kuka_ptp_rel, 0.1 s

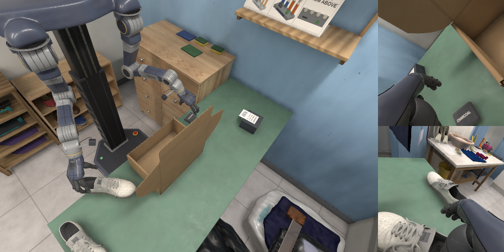R joints 11 -15 12 111 -4 -56 38, 392 -338 892, 23 18 -96, 62 -78 0, 96, tips 15 -9 124, 21 103 125, 4 103 125, -13 104 122, -28 101 104. L joints 5 -6 4 109 -13 -65 -4, 419 306 901, -4 27 -96, -99 -14 0, 96, tips 15 12 123, 23 -106 124, 6 -106 125, -10 -40 66, -21 -39 60. Torso joints 698. Base. Camera 893 -340 1769, -35 50 -79, 75 66 8

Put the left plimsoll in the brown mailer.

R: PTP_REL {A1 -0.32, A2 0.26, A3 -0.58, A4 -1.65, A5 -0.56, A6 1.29, A7 0.53}
R: GRIP(88.9)
R: SET_thumb({thumb_x 0.0, thumb_y 5.0, thumb_z 0.0})
R: SET_index({index_x 0.1, index_y -3.4, index_z 0.0})
R: SET_middle({middle_x 0.0, middle_y -3.0, middle_z 0.0})
R: SET_ring({ring_x 0.0, ring_y -3.0, ring_z 0.0})
R: SET_little({little_x 0.0, little_y -2.0, little_z 1.0})
